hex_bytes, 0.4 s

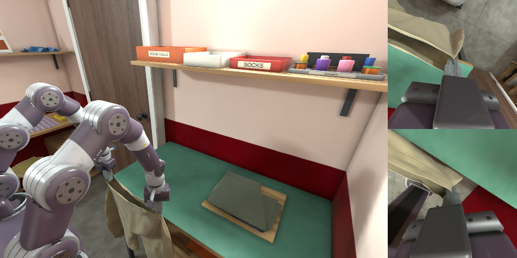R -140 634 534, 0 100 -1, 99 0 14, 2. L -429 635 732, 0 100 1, -92 0 40, 2. Base. Camera 717, 0 43 90, 100 -1 0

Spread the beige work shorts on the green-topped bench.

83A84780F800800800FFF79A80080F80480381DF7D800800800
